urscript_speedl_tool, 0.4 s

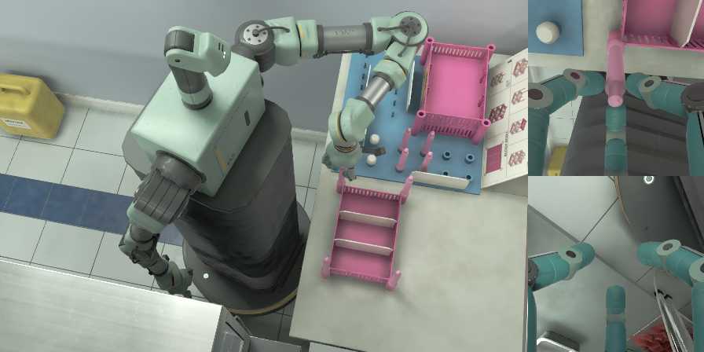R -452 1949 420, 1 100 8, 100 0 -1, 40, tips 0 -28 147, 24 14 147, -24 14 147. L 98 1395 617, 1 100 0, 38 0 -92, 21, tips 0 18 146, 17 -10 146, -15 -9 146. Base. Camera 2428, -8 92 39, 100 8 0

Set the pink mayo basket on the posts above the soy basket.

speedl(in_tool([0.000, 0.000, 0.000, 0.00, 0.00, 0.00]), a=5) # right
rq_move(183) # right
set_thumb([0.000, 0.000, 0.000]) # right
set_index([0.000, 0.000, 0.000]) # right
set_middle([0.000, 0.000, 0.000]) # right
speedl(in_tool([0.117, -0.039, -0.059, 0.00, 0.00, -0.28]), a=5) # left
rq_move(83) # left
set_thumb([0.000, 0.087, 0.001]) # left
set_index([0.073, -0.044, 0.001]) # left
set_middle([-0.074, -0.044, 0.001]) # left
set_base([0.000, 0.000, 0.000])
